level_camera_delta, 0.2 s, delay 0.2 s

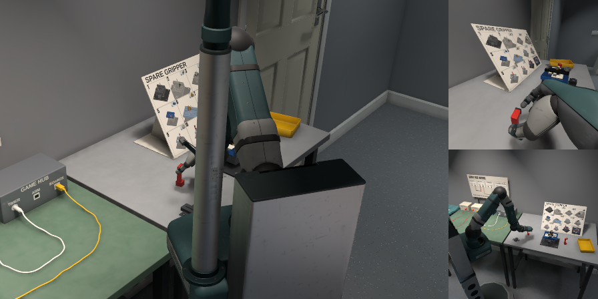R -73 946 1571, -62 74 27, 40 1 91, 25, tips 15 19 125, 15 75 126, 6 44 74. Base. Camera 1017, 3 49 87, 100 -6 0

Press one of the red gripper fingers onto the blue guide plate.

R493500502502500503500t500500500i500500500m500500500 B500500500
